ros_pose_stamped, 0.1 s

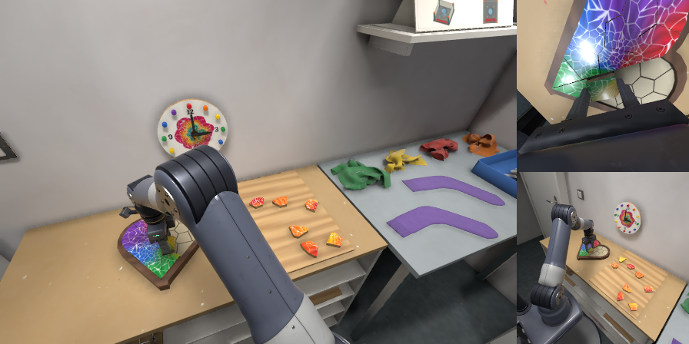R 537 255 65, -1 -1 -100, 100 -7 -1, 52. Base. Camera 22 126 709, 73 -26 -63, -34 -94 0
pose: {position: {x: 0.5371, y: 0.2547, z: 0.0648}, orientation: {x: -0.733, y: -0.680, z: 0.005, w: 0.001}}
gripper: {position: 0.0516}
base: {forward: 0.0000, left: 0.0000, turn_left: 0.000}

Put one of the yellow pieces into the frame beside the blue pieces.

pose: {position: {x: 0.5375, y: 0.2547, z: 0.0619}, orientation: {x: -0.733, y: -0.680, z: 0.005, w: 0.001}}
gripper: {position: 0.0417}
base: {forward: 0.0000, left: -0.0001, turn_left: 0.000}
